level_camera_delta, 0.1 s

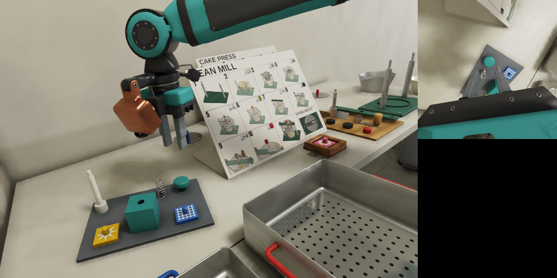R -102 212 493, 0 100 0, 85 0 -52, 32. Camera 343, -5 40 92, 99 11 0

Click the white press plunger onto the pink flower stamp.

R438495479500509500500
